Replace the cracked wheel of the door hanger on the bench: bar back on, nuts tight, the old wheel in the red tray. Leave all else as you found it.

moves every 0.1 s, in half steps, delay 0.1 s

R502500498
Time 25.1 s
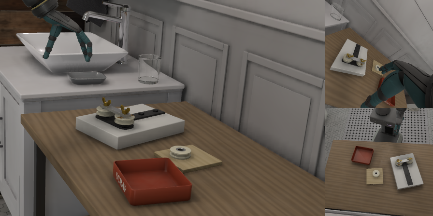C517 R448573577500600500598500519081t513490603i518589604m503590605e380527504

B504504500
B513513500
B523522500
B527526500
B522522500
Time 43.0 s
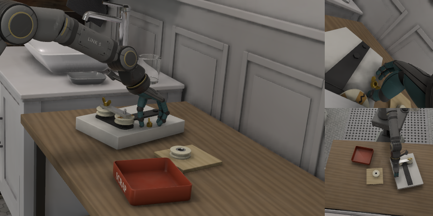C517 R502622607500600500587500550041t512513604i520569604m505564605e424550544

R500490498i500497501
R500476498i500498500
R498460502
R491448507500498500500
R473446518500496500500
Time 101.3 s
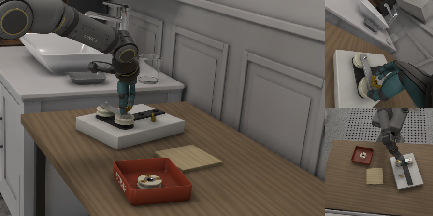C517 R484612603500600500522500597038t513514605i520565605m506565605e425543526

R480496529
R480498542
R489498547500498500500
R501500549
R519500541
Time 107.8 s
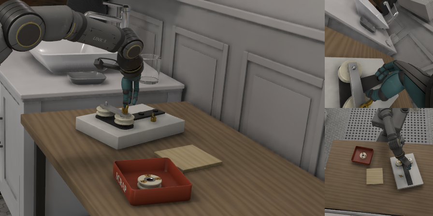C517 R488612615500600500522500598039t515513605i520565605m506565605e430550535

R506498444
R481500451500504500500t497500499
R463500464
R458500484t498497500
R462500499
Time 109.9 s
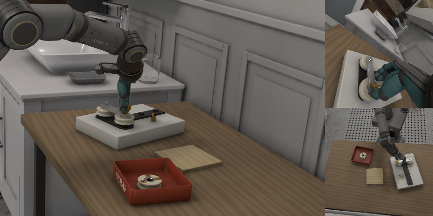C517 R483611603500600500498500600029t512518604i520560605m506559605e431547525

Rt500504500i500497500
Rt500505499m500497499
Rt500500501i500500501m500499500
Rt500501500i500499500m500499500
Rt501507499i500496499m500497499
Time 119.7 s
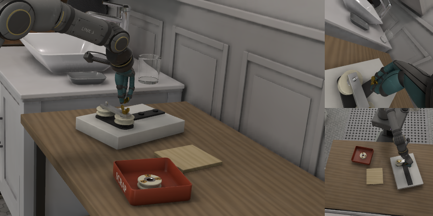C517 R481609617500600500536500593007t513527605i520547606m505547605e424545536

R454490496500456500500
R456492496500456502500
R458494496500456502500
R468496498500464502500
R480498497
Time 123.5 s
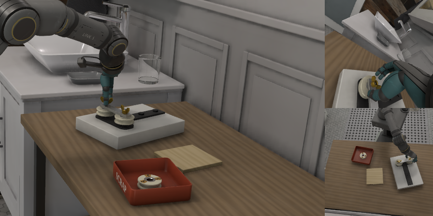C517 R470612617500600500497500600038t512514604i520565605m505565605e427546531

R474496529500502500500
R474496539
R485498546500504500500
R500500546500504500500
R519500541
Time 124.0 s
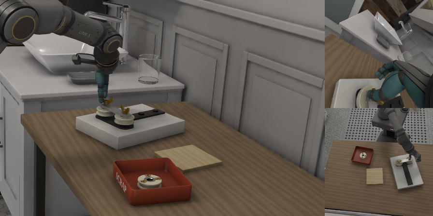C517 R466611623500600500498500600038t512514604i520564605m505565605e426546535

R534500531500504500500t500502500
R544500514502504500500
R549500495502504500500
R542500474502504500500t499502500
R530500458500504500500t499501500
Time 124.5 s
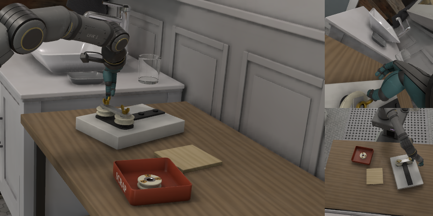C517 R472611630500600500501500600037t514514605i520564605m505565605e429553541

R509500451500504500500
R491500450500504500500
R471498462500504500500t499498500
R459498476500504500500
R452498497500504500500t500497500
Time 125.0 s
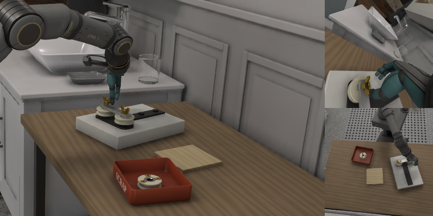C517 R474612621500600500505500600035t512516605i520564605m505565605e428548534

R455498516500504500500t501497500
R467498534500504500500
R485500546500504500500t503499500
R507500547500504500500t503501500
R527500540500504500500t502502500
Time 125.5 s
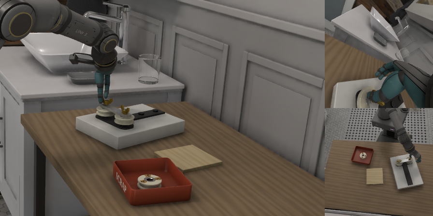C517 R466611623500600500507500600040t511512604i520564605m505565605e424545535

R543498524500504500500t501503499
R550498505500504500500
R549500485502504500500t499503500
R539500467502504500500
R521500452500506500500t498501500
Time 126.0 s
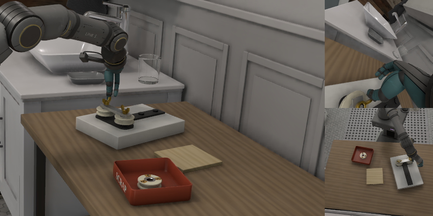C517 R474611629500600500510501599037t515514604i520564605m505565605e428552541

R501498450t498500500
R480500457500504500500t498499500
R466500467500504500500t498498500
R464500483t499497501
R470498496
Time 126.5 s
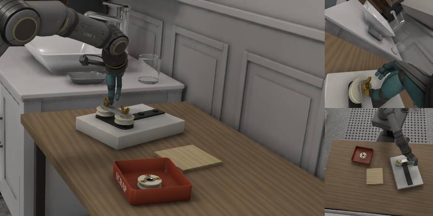C517 R474612621500600500514500599035t512517604i520564605m505565605e426546534

R479498503t501497501
Rt502498500
Rt503499500
hold
Rt503501500
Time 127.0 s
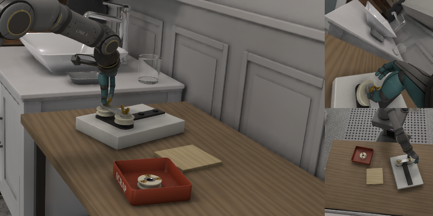C517 R470612621500600500515500599040t510512605i520564605m505565605e424544534

Rt503501500
Rt503502500
Rt503502500
hold
Rt503502500
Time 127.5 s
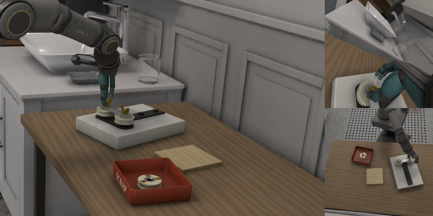C517 R470612621500600500514501599039t512513605i520564605m505565605e424544534

hold
Rt502503499
hold
hold
R500498500t501502500
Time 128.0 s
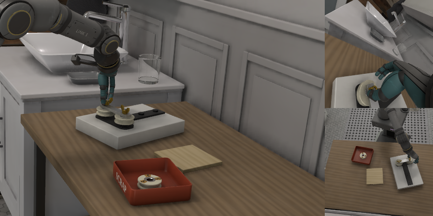C517 R470612621500600499514501599038t513514604i520564605m505565605e424544534

hold
R500488500
R500470498
R502458498
R508460497
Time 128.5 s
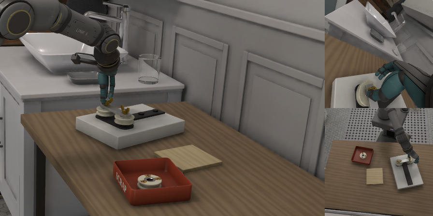C517 R469610621500600499514501599038t513514604i520564605m505565605e424544534

R511472495t500501500
Rt499499500
hold
hold
hold
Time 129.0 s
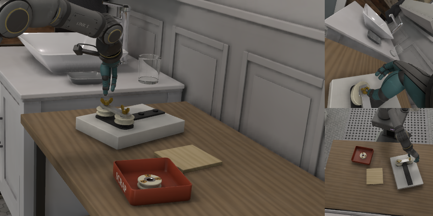C517 R471605620500600500515501599037t514515604i520564605m505565605e423543533

R503498496502516500500
R505498495500530500500
R507498493500542500500
R507498493500546500500
R507498491500546500500
R507496491500546500500
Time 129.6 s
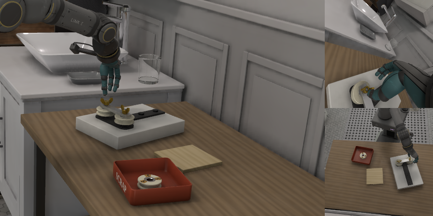C517 R472605620500600500534500594037t513514604i520564605m505565605e419540534

R507496491500546498500
R507496491500546498500
R507496493500546498500
R507498491500544500500
R509498493500544500500
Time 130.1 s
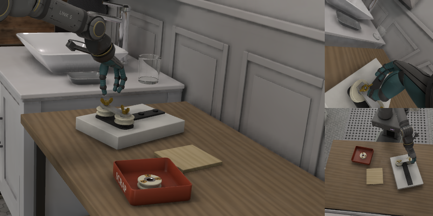C517 R473604618500600500561500579037t513514604i520564605m505565605e411538537

R509498491500542500500
R507496495500532500500
hold
hold
hold
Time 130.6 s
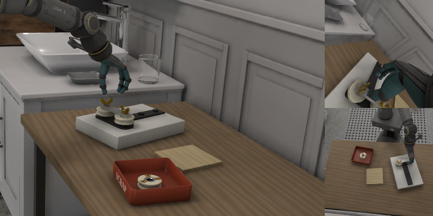C517 R474604617500600500582500558037t513514604i520564605m505565605e407537540

R500500498
R500502498
R501516496
R503532496
R503540496
R500538498
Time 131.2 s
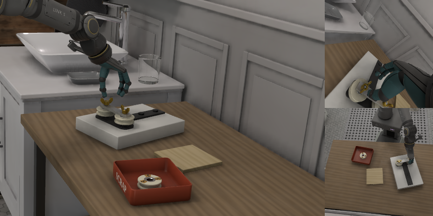C517 R474607617500600500582500558037t513514604i520564605m505565605e407538541

R493526505500498500500
R486512514500494500500
R483504522500492500500
R484500528500492500500
R492500531500492500500
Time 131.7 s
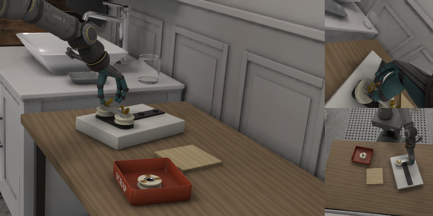C517 R473612619500600500580500560038t512514604i520564605m505565605e408539543

R502500533500492500500
R514498530
R523498525502494500500
R528498516502492500500
R533500507502492500500t501502500
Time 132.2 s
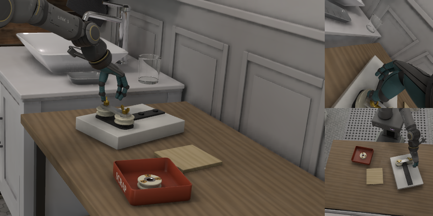C517 R474612626500600500577500564039t513512604i520564605m505565605e410542546

R533500495500492500500
R532498486500492500500t500503500
R525498477500492500500
R518498472500492500500
R509500467500492500500t498501500
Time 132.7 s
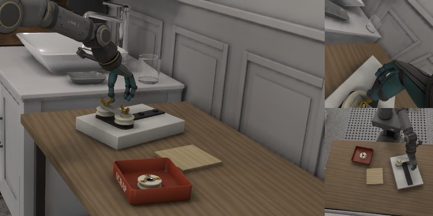C517 R480612625500600500573500569037t514515604i520564605m505565605e415545546

R499500465500492500500
R488500468500494500500
R480500473500494500500t498499500
R473500480500492500500
R467500487500492500500t499498500
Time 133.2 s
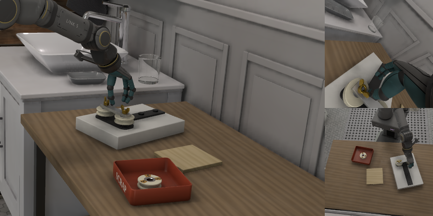C517 R478612619500600500569500572035t512516604i520564605m505565605e415541541

R466498499502492500500t499497500
R466498509500492500500
R471498520500492500500t501497500
R476500525500492502500t501497501
R486500530500494502500t502498501
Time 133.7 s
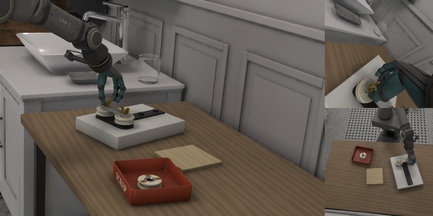C517 R472612620500600500564500576038t510514604i520564605m505565605e412539539

R496500532500494500500
R508498531500492500500t503501500
R516498529502492500500t503502500
R525498522502492500500t503503499
R530500514502494500500t502504499
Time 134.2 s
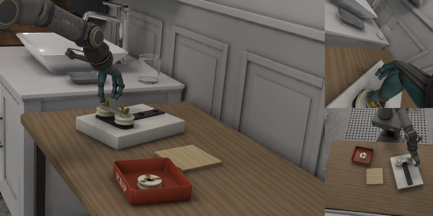C517 R472612627500600500560500580041t513511605i520564605m505565605e415542542

R534500503500492500500
R533498495500492500500t500504500
R531498482500492500500t499503500
R523498477502492500500
R514500470500492500500t498501500
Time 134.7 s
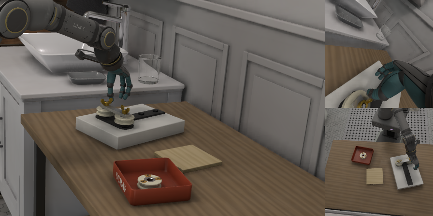C517 R478612627500600500556500583036t515515604i520564605m505565605e420546543

R505500466500492500500t497500500
R495500465500492500500
R486500468500492500500t497498500
R478500473500494500500
R470498482500494500500t499497500
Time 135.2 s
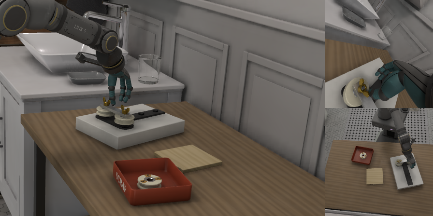C517 R478612620500600500551500586035t512517604i520564605m505565605e421543538

R467498493500492500500
R467498502500492500500t500497500
R473500508
R478498511500494500500t501497500
Rt502498501
